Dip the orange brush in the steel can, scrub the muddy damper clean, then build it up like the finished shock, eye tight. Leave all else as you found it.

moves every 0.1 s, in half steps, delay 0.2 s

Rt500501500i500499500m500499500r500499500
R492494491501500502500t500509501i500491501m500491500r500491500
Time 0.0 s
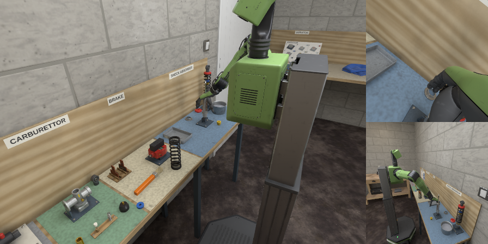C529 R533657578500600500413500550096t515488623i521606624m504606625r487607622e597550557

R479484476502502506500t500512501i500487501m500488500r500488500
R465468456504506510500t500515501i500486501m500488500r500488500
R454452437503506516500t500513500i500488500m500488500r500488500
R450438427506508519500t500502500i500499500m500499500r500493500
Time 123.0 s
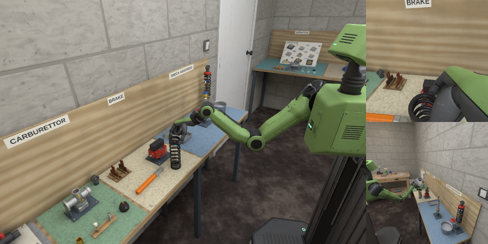C529 R487650474463582456424501565029t516516624i515576625m506544570r490540562e586651471

hold
Rm500500497r500501497
hold
R501498504501500502500t500522496m500500497
Rm500501498r500501499
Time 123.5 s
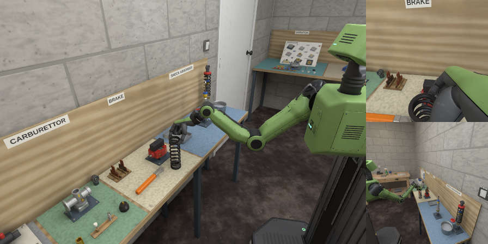C529 R487650474463582456424501565029t516516624i514576625m506544566r490541558e586651471

R501498504
hold
hold
R504482505
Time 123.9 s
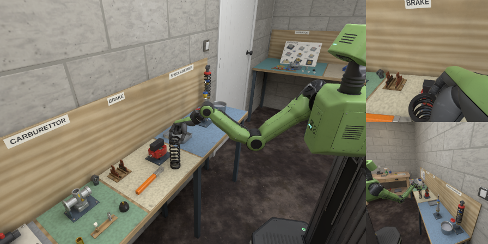C529 R487650475462582456424501566029t515516625i515576625m506545563r490542556e586651471

R508466509500502500500
R513454515501504502500
R517454517501504502500
R515464514501504502500
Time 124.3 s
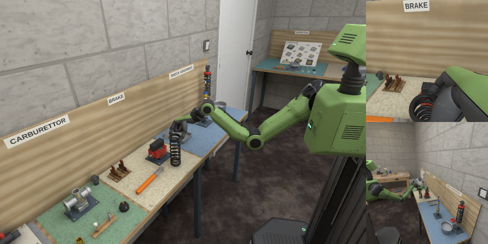C529 R487646476462582456425501566029t513516624i515577625m506545563r490542556e585650472

R508478509
R504490505
hold
hold
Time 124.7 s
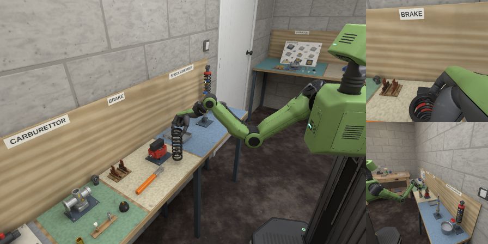C529 R490641479461582458427500568029t513516624i515577625m506545563r490542556e584649474

hold
Rt504522496r500501499
R503496497
R503498497
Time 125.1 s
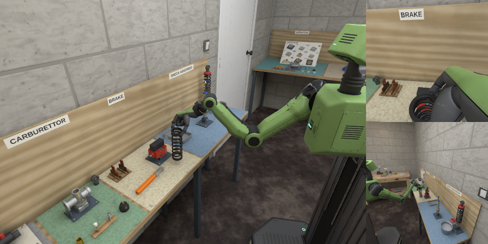C529 R490640479461582458427500568029t513516624i515577625m506545563r490542556e584649474

R503498497
hold
hold
B500500498
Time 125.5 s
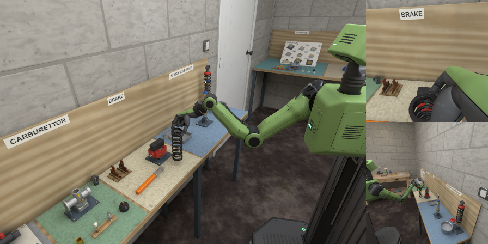C529 R490641478461582458427500568029t514516624i515577625m506545563r490543555e584649474

B500500489
B500500471
R503496503 B500500453
B499500443
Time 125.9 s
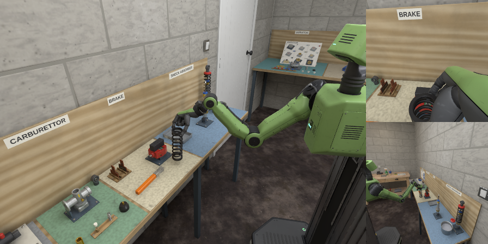C529 R491641481460582458428500569029t514516624i515577625m506545563r490543555e585649475

B499500444
R503494500 B500500453
B500500471
R499498498t504521496
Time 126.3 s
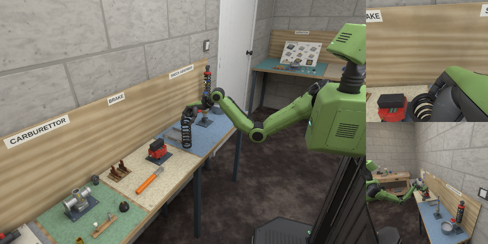C529 R503641508454582465440500580029t514517624i515577625m506545563r490543555e594649485

R499498496
hold
hold
hold
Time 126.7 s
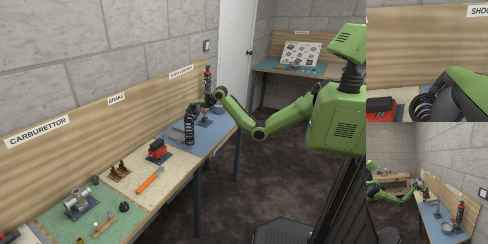C529 R506641512453582467443500582029t515516625i515577625m506545563r490543555e597649488

hold
R504482510500504500500
R505464524499508498500
R510446539499512498500
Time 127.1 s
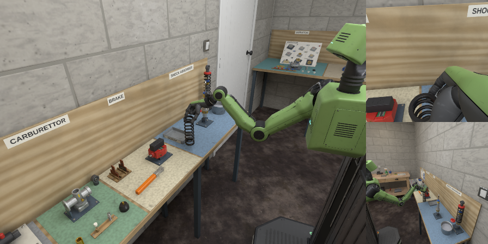C529 R506640513452582467443500582029t515516625i515577625m506545563r490543555e596649489

R513436549499514498500
R516424558500516500500
R515418561500518500500
R517414562500516500500
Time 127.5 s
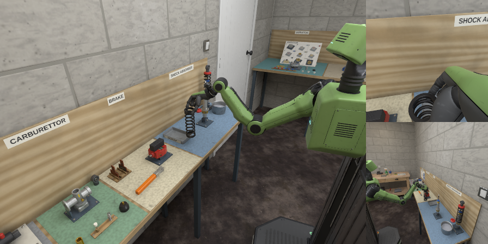C529 R508627523450582471452501588029t515517625i515577625m506545563r490543555e593641497

R518416561503516500500
R521414561504514502500
R522416563504514502500
R524416561504514502500
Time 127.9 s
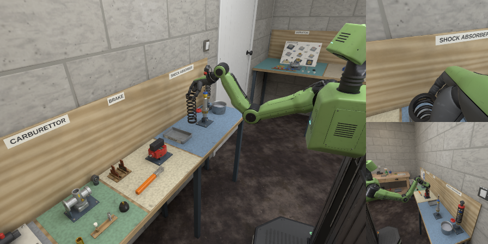C529 R510612535447582477461501592029t515517625i515577625m506545563r490543555e590631504

R527418562503514503500
R530418562503514503500
R530418562504512502500
R532420562503512500500
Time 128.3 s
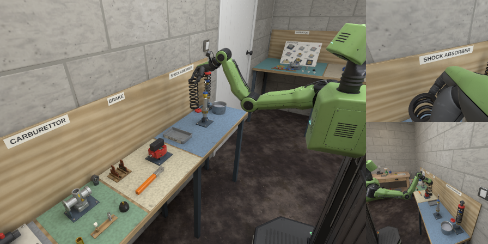C529 R515595548444581484470499596029t515517625i515577625m506545563r490543555e589618513

R535422565501512502500
R538428568501512502500
R540432571504510502500
R543438574503510500500
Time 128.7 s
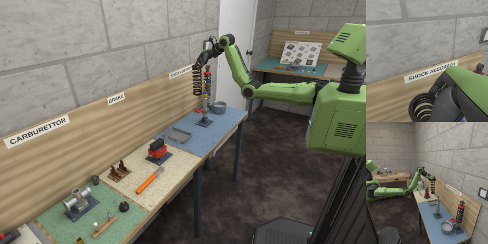C529 R521579562442581489479498598029t515517625i515577625m506545563r490543555e590604520

R544444576500510500500
R543458577499510498500
R540470577499508498500
R533484566499506498500
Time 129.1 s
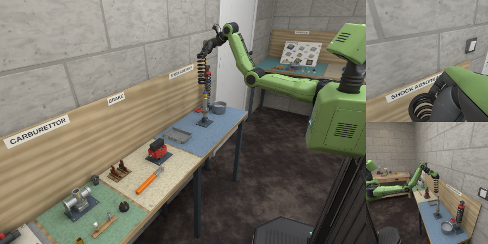C529 R529567579442581493485498599029t515517625i515577625m506545563r490543555e595589527

R526494552
R519498531500502500500
R513498518500502500500
hold
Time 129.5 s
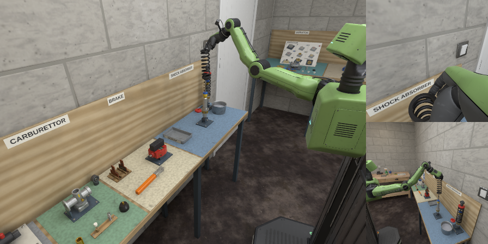C529 R535565592442581494489499599029t515517625i515577625m506545563r490543555e600579531

hold
R503498497
hold
hold
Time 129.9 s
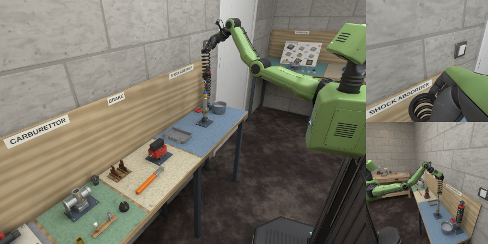C529 R535565594442581494489500599029t515517625i515577625m506545563r490543555e602578532

hold
R503496495
hold
hold
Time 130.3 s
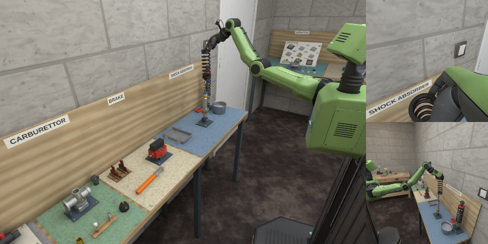C529 R535565594442581494489500599029t515517625i515577625m506545563r490543555e602578532

R503494497500500500500
hold
hold
R492512494496500498500
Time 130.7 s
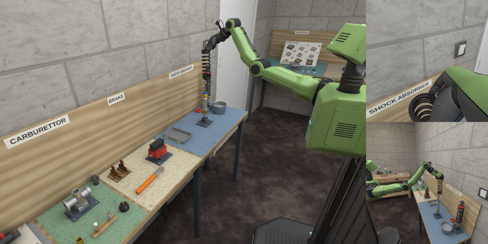C529 R535565594442581494489500599029t515517625i515577625m506545563r490543555e601578532

R482530492490504498500
R485554492492510499500
R495570494497514500500
R502580499500514500500
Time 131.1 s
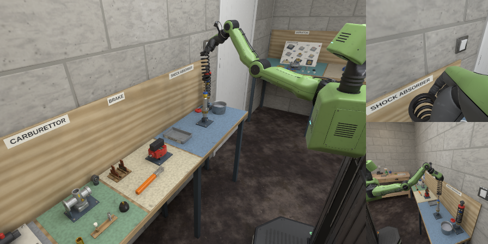C529 R533571592443581492492505600029t515517625i515577625m506545563r490543555e600581532

R504574499500514500500
R503558497500510500500
R503542497500508500500
R506536498500508503500
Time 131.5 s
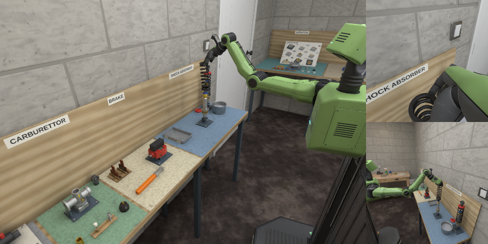C529 R533586593442581497501505600029t515517625i515577625m506545563r490543555e600595532

R511540498500512506500
R517546498501516510500t501521495
R519554497502518511500
R515560495502514509500
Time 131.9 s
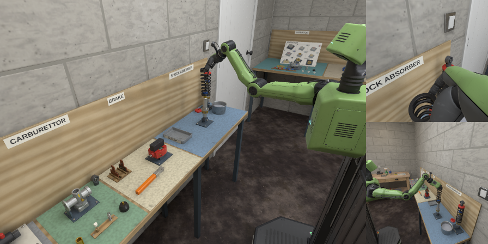C529 R534595593440580501509505599029t515517625i515577625m506545563r490543555e602606533

R509562495501510504500
R503558497500506503500
R502554499t504520496i503480496
R502538499500502500500
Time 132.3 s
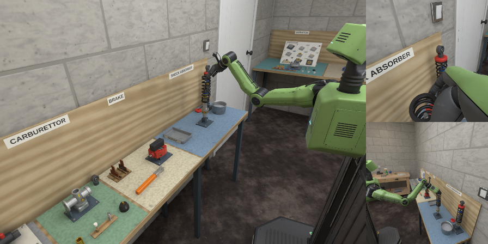C529 R536609592436576508518505598029t513517624i515577625m506545563r490543555e608620532

R503522497
R503506497
hold
hold
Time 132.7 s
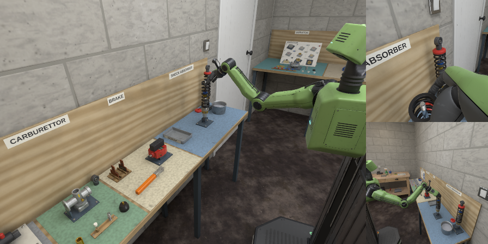C529 R536617592436576509520505598029t514517624i516577625m506545563r490543555e610626531

hold
hold
R499494498
hold
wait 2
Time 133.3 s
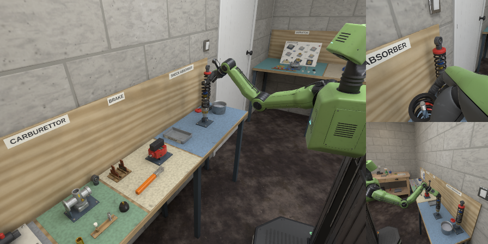C529 R536617593436576509520505598029t514517624i516577625m506545563r490543555e610626531

R500502494
R499508493
R498512494
R499512496
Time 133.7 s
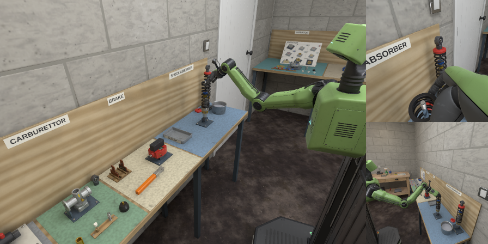C529 R536617592436576509519505598029t514517624i516577625m506545563r490543555e610627531

R500512497
R502508499
R502502499
Rt504521496i501481496
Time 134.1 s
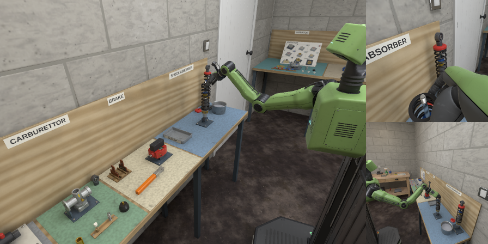C529 R535621592435576509519505598029t514517624i516577625m506545563r490543555e611629531

hold
hold
hold
R502498499t502516498i502485498
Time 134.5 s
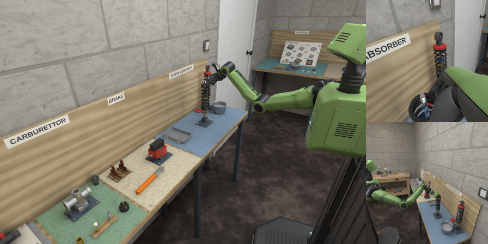C529 R535621592435576509519505598029t515517624i514577625m506545563r490543555e611629531

R503498497t501505500i501495500
Rt500499500i500501500
R507496496t500498500i500502500
R522488492502502499500t500497500i500503500
R541484486506504498500t500496500i500504500
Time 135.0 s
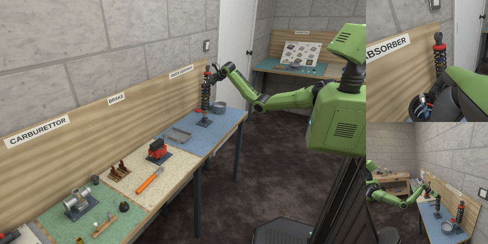C529 R536621592435576509520505598031t515515625i514578625m506545563r490543555e612629531

R561492479509506495500t500488500i501511500m500499505r500498504
R569510472510506494500i501511500m500498507r500499505
R555542469510502494500i501507500m500499507r500500506
R538566467509498492500t500498500m500500506r500499506
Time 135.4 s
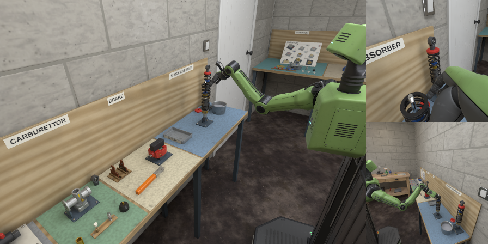C529 R544619589437576514522501597040t515510625i514585625m506544564r490543556e617633532

R520558475506496495500
R511532485503496497500r500498503
R503512492502498499500m500500501r500499502
R500504497m500500501
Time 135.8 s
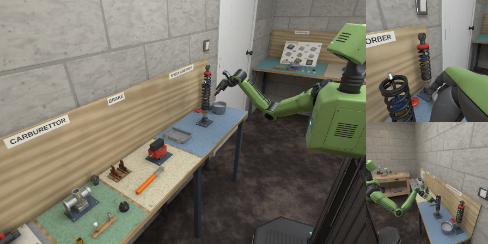C529 R553629584440578519522493597050t515502625i515592625m506543573r490541564e629643531

hold
hold
hold
hold
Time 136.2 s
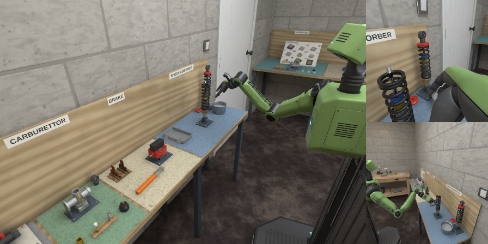C529 R554631583440578519521492597050t515502625i515592625m506543574r490540566e631644531

R498500501
R498502501
hold
hold
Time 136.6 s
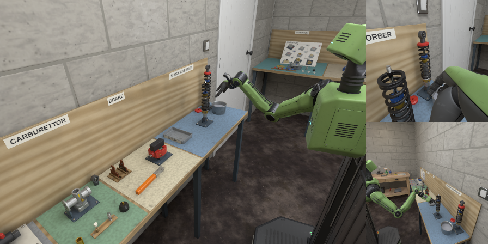C529 R554631583440578519521492597050t515502625i515592625m506543574r490540566e631644531

hold
B503500496
B513500486
B527499470
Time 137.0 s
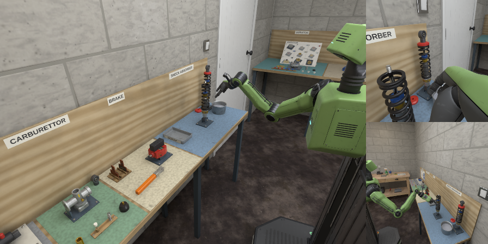C529 R554631583440578519521493597050t515502625i515592625m506543574r490540566e631644531

R495504504 B540498455
R497506505 B550498444
B558497438
R501500502 B562496432
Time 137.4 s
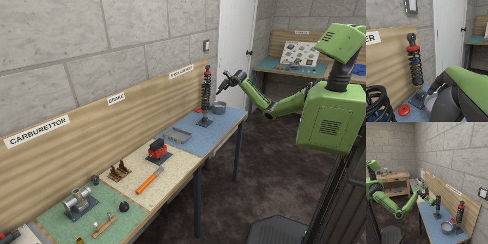C529 R559631598443578525531492595050t515502625i515592625m506543574r490540566e631644537

B562496430
B558496435
B552497443
B543498454
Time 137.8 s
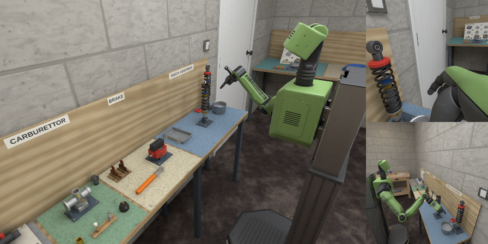C529 R573631627449578536549492587050t515502625i515592625m506543574r490540566e631644552

R500498497 B530499468
B516499482
R502494496
R500494494
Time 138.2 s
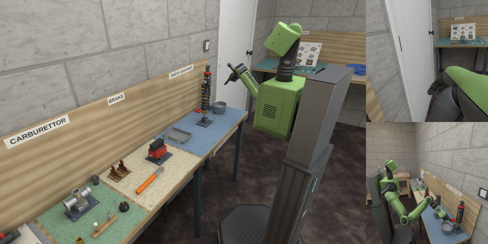C529 R584632644454578542560493580050t515502625i515592625m506543574r490540566e633644563

hold
hold
hold
hold
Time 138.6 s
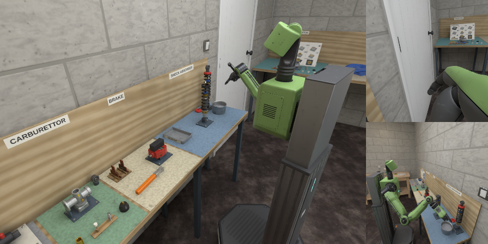C529 R584631643454578542560493580050t515502625i515592625m506543574r490540566e633644563

R502498499
hold
hold
hold
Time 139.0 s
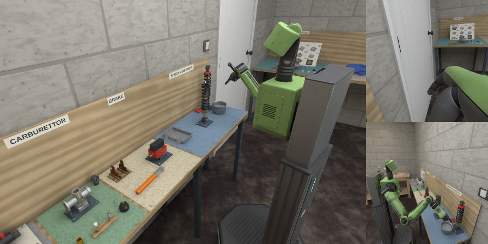C529 R584631643454578542560493580050t515502625i515592625m506543574r490540566e633644563

R500504500 B500500500
R500518500e500518500
R500534500e500536500
R500546500e500546500
R500546500e500546500
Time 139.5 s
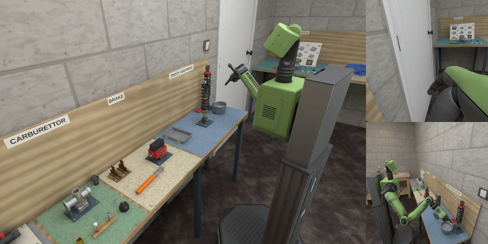C529 R585634643454578542560492580050t515502625i515592625m506543574r490540566e633646563

R499540498e498542501
R499526498e497530503
hold
hold
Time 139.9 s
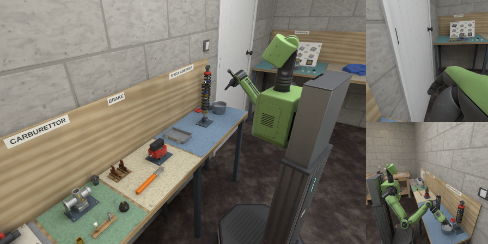C529 R584643643454578542560493580050t515502625i515592625m506543574r490540566e633655563

hold
hold
hold
R480512496493498501500i500499500
R458522491484496503500t500506500i500493500m500500499r500500499
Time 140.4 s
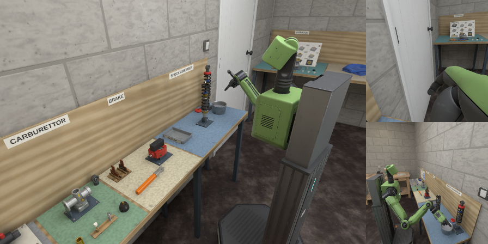C529 R584643643454578542560493580050t515502625i515592625m506543574r490540566e633657563

R427534483477490504500t500501500i500498500m500501500r500501500
R407542478473484502500t500506500i500494500m500500499
R394546475475476498500t500498500i500502500m500500501r500500501
R388548475479468494500
